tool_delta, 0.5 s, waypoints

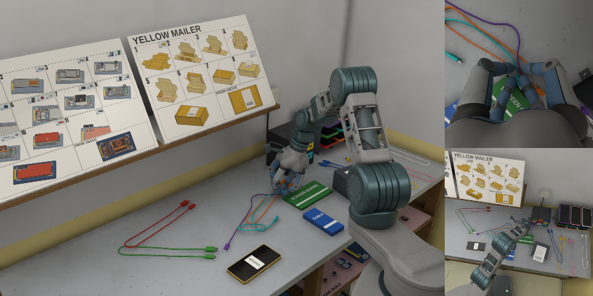R 189 824 1250, -29 96 -1, 64 20 74, 19, tips 0 -26 157, 25 0 157, 0 13 160, -19 0 160. Base. Camera 854, -1 47 88, 100 1 0

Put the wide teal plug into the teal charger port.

R504496480500500500499i500500500m500501498r506500498 B500500500
